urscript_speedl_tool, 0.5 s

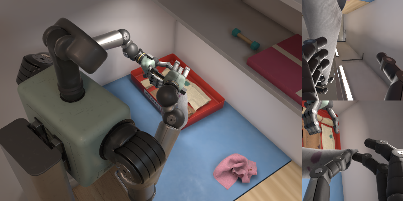R 107 935 1031, 20 38 90, 48 -84 25, 0, tips 0 -11 146, 23 30 147, 0 5 143, -23 30 147. L 84 1091 1182, 76 18 -62, 63 0 78, 89, tips 0 54 145, 23 -52 147, 0 -53 147, -23 -52 147. Base. Camera 1349, 0 73 69, 100 -1 0

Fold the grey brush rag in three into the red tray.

speedl(in_tool([-0.001, 0.001, 0.000, 0.00, 0.00, 0.00]), a=5) # right
rq_move(255) # right
set_thumb([0.000, 0.000, 0.000]) # right
set_index([0.000, 0.000, 0.000]) # right
set_middle([0.000, 0.000, 0.000]) # right
set_ring([0.000, 0.000, 0.000]) # right
speedl(in_tool([0.000, 0.000, 0.002, 0.00, 0.00, 0.00]), a=5) # left
rq_move(73) # left
set_thumb([0.000, 0.000, 0.000]) # left
set_index([0.000, 0.000, 0.000]) # left
set_middle([0.000, 0.000, 0.000]) # left
set_ring([0.000, 0.000, 0.000]) # left
set_base([0.000, 0.000, 0.000])
